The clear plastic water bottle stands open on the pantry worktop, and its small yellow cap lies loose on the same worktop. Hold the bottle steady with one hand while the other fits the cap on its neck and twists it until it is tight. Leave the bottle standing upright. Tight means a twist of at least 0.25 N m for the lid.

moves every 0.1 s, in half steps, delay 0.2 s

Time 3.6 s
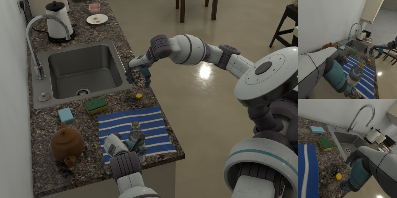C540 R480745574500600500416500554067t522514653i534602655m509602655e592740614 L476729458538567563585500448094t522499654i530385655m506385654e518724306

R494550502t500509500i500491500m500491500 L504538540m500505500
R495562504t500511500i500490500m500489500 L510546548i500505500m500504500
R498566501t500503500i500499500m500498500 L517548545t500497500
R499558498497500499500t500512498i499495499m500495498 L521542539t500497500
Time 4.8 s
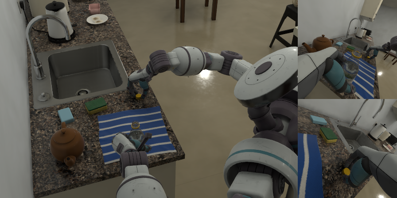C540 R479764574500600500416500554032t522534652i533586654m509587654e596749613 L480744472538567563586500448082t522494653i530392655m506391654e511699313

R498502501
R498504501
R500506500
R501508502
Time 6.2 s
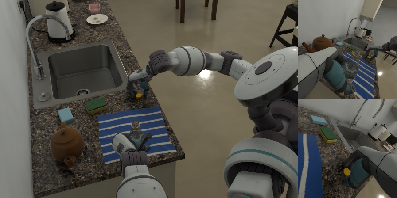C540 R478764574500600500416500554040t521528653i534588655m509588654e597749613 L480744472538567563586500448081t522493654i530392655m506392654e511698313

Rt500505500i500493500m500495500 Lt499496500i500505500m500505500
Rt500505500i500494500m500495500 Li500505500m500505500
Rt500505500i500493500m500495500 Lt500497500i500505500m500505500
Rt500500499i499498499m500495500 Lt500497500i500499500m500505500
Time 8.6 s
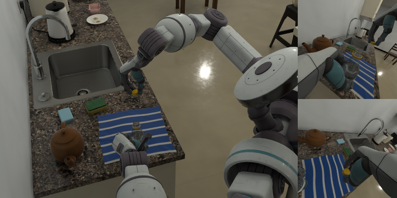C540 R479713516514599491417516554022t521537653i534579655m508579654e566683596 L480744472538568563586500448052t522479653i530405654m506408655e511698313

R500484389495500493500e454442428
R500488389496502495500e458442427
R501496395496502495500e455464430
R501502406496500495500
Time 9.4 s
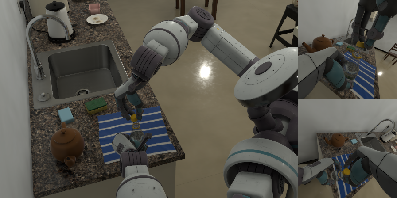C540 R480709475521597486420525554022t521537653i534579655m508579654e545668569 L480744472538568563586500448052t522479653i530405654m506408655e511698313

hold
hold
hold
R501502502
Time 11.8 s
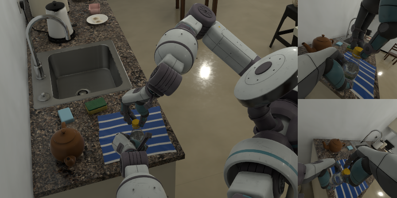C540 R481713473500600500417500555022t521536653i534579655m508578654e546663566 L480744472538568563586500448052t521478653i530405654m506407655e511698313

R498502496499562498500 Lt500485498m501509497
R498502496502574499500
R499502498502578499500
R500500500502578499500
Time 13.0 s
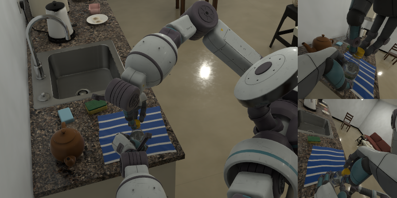C540 R481713473499600500543500590022t520536653i534579655m508579654e541645533 L480744472538568563586500448052t521479653i530405654m506407655e511698313

hold
hold
hold
hold
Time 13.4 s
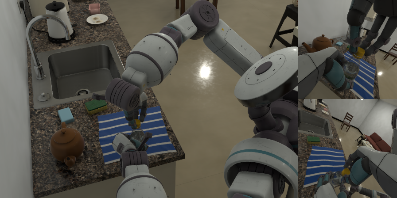C540 R482713473499600501537500593022t521536653i534579655m508578654e541645532 L480744472538568563586500448052t522479653i530405654m506408654e511698313

R500500500500518500500
R500500500500548500500
R497502499500570500500
R497502497500576500500
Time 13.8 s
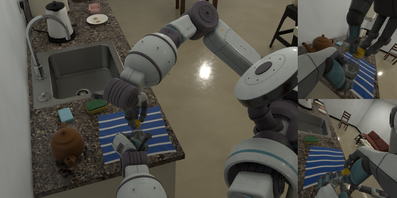C540 R481713473499600501546500589022t521536653i534579655m508579654e541645532 L480744472538568563586500448052t522479653i530405654m506408654e511698313

R497500499499576498500
R499500503499576498500
R499500503499576498500
R498502501500576500500
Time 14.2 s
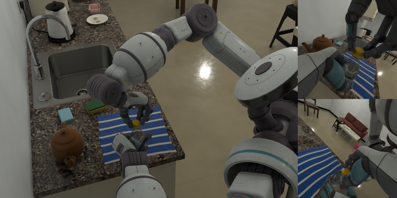C540 R481713473499600501585500552022t520537653i534579655m508579654e540645528 L480744472538567563586500448052t521479653i530406654m506408654e511698313

R498502501498578501500
R499500503497578499500
R499500503497576499500t504517496i497489497m501494498
R499500503499576498500
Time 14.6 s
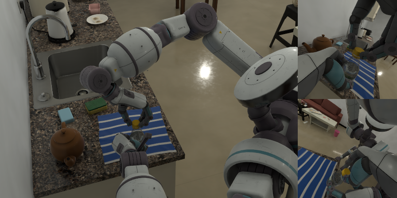C540 R481714473499600502600501499022t520537653i534579655m508579654e540646531 L480744472538567563586500448052t521479653i530405654m506408654e511698313

R500500500499556498500
R500500500498528501500
hold
hold
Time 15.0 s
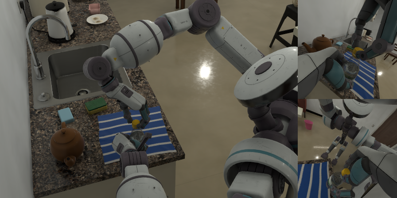C540 R481714473501600502589500455022t521537653i533580655m509579654e544644539 L480744472538568563586499448052t521479653i530406654m506408654e511698313

Re503496497
R501502502499498498500t501508498i499494499m500497499 Lt499481497i500509499m500510497
Rt500499500i500501500m500500501e494510507 Lt499480496
R498500501500498500500m500501500 Lt499478496i500511499m500512497
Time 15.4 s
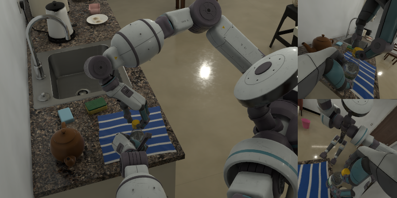C540 R481714473500600501589500454022t521537653i533580655m509579654e545643539 L480744472539567563586499448052t521479653i530406654m506408654e511698313

R498502501t500499500
R502502499t500499500i500501500m500501499e498508510
R504500498500492500500t500498500i500501500m500502500e489522515 L500500500
R504500498500454500500t500495500i500505500m500506500e457562516
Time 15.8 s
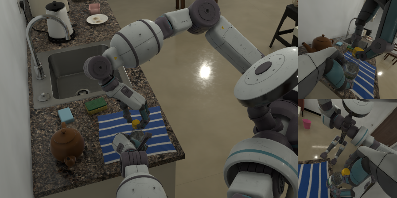C540 R481714473500600501589500455026t521535654i534582655m509580655e544644540 L480744472538567563586500448051t521478653i530406655m506408655e511698313

R500502500500414500500t500491499i500508499m500509499e441574495
R497504499500404500500t500493500i500506500m500507500
R499502498500412500500t500496500i500503499m500503500e489484444
R503498497503414501500e523430421
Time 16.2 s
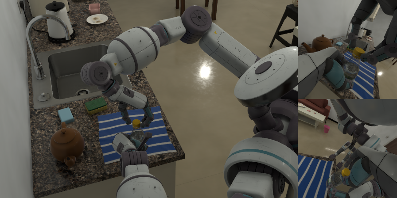C540 R481714473500600500600500494038t521529653i534588655m509587654e537655542 L480744473538567563586500448050t521478653i530407655m506408655e511698313

R506496498503408501500t500501500e537418423
R504498498503402501500e532442454
R502500504501396502500
R501502506501390502500
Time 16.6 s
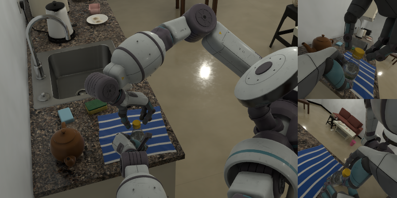C540 R481714473500600500583500556042t521527653i534589654m509589654e539646530 L480744472538567563586500448050t520478653i530407655m506408655e511698313

R500500504501386502500
R500500500501384502500
R500498500501384502500e529502573
R501500502501390502500
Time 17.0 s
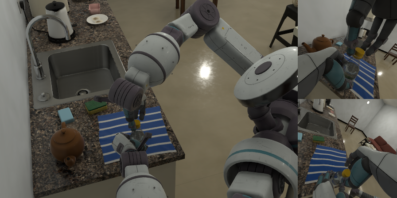C540 R481714474500600499518501598041t521527653i534589654m509589654e542644534 L480744472538567563586500448050t521478653i530407655m506408655e511698313

R501500502501428502500
R501500502499470503500
hold
hold
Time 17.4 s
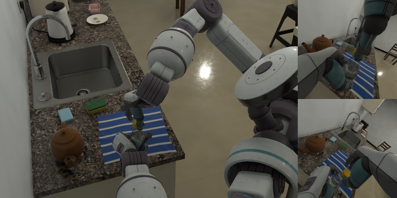C540 R481714474500600500456500590041t521527653i534589654m509589654e547646548 L480744472538568563586500448050t521478653i530407655m506408655e511698313

R504500498500502500500t500502500m500499500
R504500500t500505500i500496500m500495500
Rt500505500
Rt500505500m500495500
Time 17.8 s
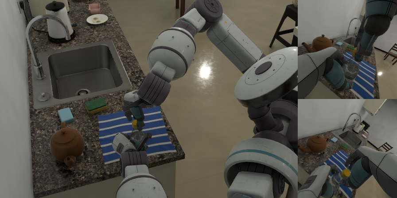C540 R481714473499600500456500590040t521528653i534589654m509588654e548646549 L480744472538567563586500448050t521478653i530407655m506408655e511698313

Rt500504500i500496500m500495500
Rt500504500i500496500m500495500
Rt500499500i500496500m500495500
Ri500496500m500495500
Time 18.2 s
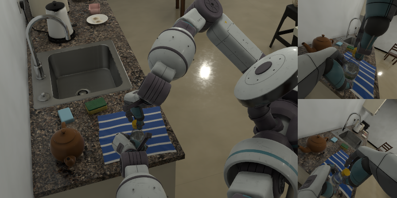C540 R482714473499600500456500590029t521533653i534584654m509582654e548646549 L480744472538567563586500448050t521478653i530407655m506408655e511698313

Ri500496500m500498500 Lt501478496
Ri500496501m500501500
Ri500496500
R502500499500508500500t501507499i499498499m500496499
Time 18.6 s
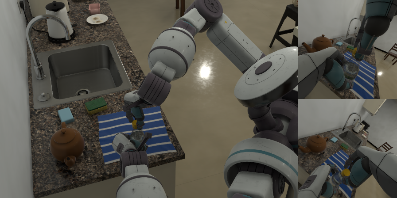C540 R482714473499600500456500590026t521531654i534579654m509578655e548646549 L480744472538567563586500448050t521478653i530407655m506408655e511698313

R502502499499544498500t502518496i499494497m499491497e490490461
R499502498499582498500t502519495i499494497m499490496
R498500494502600499500t501515496i499494498m499493497e472492423
R498500496502604499500t502516496i499492498m500492497
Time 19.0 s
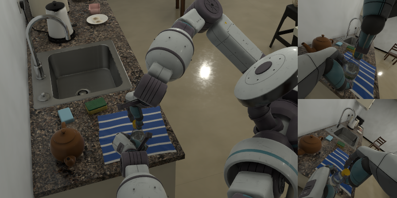C540 R482714474499600499475501597023t521534653i534578654m509577654e547645546 L480744472538568563586500448050t521478653i530407655m506408655e511698313

R500500500502606499500t502519495i498490498m500491497e481492436
R501500502501606497500t502522494i498489497m500489496e489490444
R499498498501606497500t503525492i498488496m499488495
R497500499501602497500t503527491i498486495m499487494e478526500
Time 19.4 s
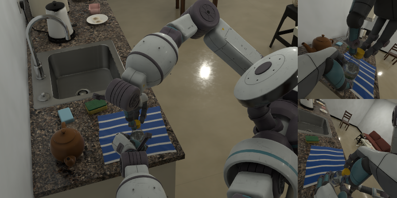C540 R482714473498600500549501587022t521535653i534578654m509577654e542644532 L480744472538568563586500448050t521478653i530407655m506408655e511698313

R498500501499586498500e475540528
R499500503499570498500e475550543
R501500502499560498500t508527492m499486494e477552549
R500500500499556498500e488538542
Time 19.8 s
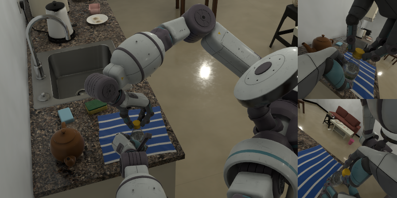C540 R482714473499600501593501538021t517536652i535577654m509577655e539647530 L480744472538567563585500448050t520478653i530407655m506408655e511698313

R497500499499542498500t511526491i497489496m499484493
R500500500499528498500t513527491 Lt504478496i499510498m501512496
R502500499498522501500
R500498500498522501500
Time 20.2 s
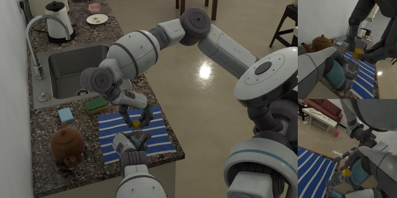C540 R482714473500600501600500505020t514537652i534576654m509578655e536654538 L480744472539567563585500448050t519478653i530407655m506408655e511698313

R498498501500520500500t515526492i497488496
R498498501499520498500e498510516
hold
R500500500t517526492i497487496
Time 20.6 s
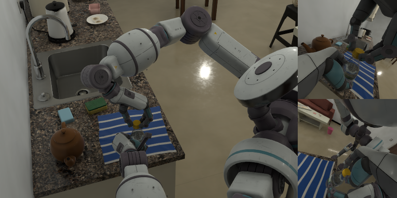C540 R482714473500600501600500491020t514537652i534577654m509578655e537654540 L480744472539567563585500447050t520478653i530407654m507408655e511698313

Lt505478496
hold
Rt513520495i497490497m499488495 Lt504484498i499508499m500510498
Rt504507499i499496499m500496499 Lt501494499i500503499m500503499
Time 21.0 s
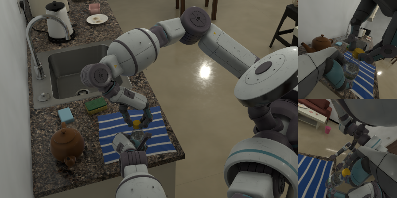C540 R482714473500600501599500488020t515537652i535577654m509577655e537655542 L480744472539567563585500447050t520478653i530407654m507408655e511698313

R500500500500502500500t499500500i500500499m500501500 Lt499500500i500499500m500499500
R500500500t500499500i500501500 Lt500501500
R500498500m500501500
R501488502t502500500i500501500m500501500 Lt500501500i499500500m500499500
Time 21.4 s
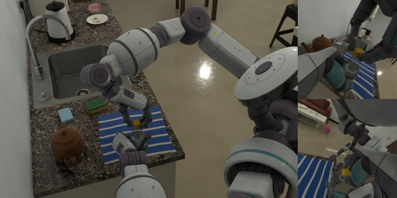C540 R482714473500600501599500488022t513535652i535578654m509578655e537655542 L480744472539567563585500448054t520480653i530405654m507406655e511698313

R502476504t502498500i500503500m500503500 L499500498t500502500i500498500m500498500
R507460512t504494500i500507500m500508500 L497494493t500505500i500494500m500492500
R515450524t505490500i499511500m500510499 L492486486t501509500i500489500m499489500
R522450541t505489501i499512501m500512500 L485474476t501510500i500487500m499489500
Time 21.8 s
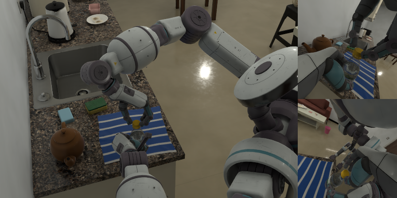C540 R482711473500600501599500487026t515534652i535580654m509581655e537654542 L480744472538568563585500448058t520482653i530403655m507404655e511698313

R528460551t504489501i499512500m500511500 L480464467t501510500i500489500m499490499
R532472560m500508500 L474454459t501510500i500491500m500490499
R533482562 L471448453
R532490560e530512559 L471448452
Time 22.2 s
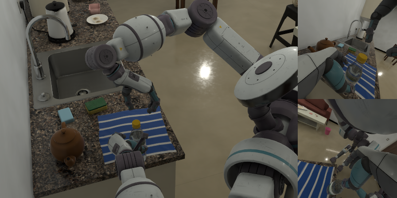C540 R487701482500600500599500487053t520521653i534595655m509594655e543651548 L477738466538567563586500448083t521493653i530389655m506391655e514706309

R530494555e522522558 L471450453t500502500
R522498541 L476462465
R514500527 L483472477
R507500512 L492486486
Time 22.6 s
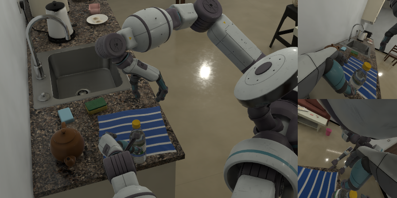C540 R494699494500600500599500487058t521519653i534597654m509597654e550652561 L471727456538567563586500448094t521499653i530385655m506385654e517721306

hold
hold
hold
hold
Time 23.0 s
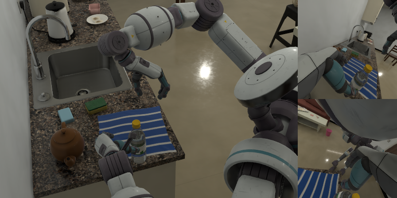C540 R495699497500600500599500487058t521519653i534597654m509597654e552653564 L469724454538567563586500448094t521500653i530385655m506385654e518723306

hold
L500500500
hold
hold
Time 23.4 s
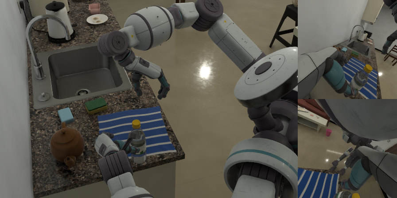C540 R495699497500600501599500487058t521519653i534597654m509597654e552653564 L469725454538568563586500448094t521499653i530385655m506385654e518723306

hold
hold
hold
hold
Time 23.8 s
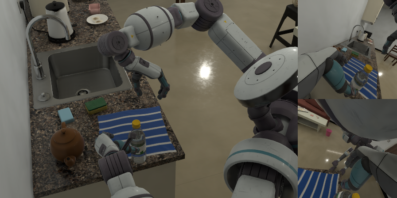C540 R495699497500600501599500487058t521519653i534597654m509597654e552653564 L469725454538568563586500448094t521499653i530385655m506385654e518723306

done
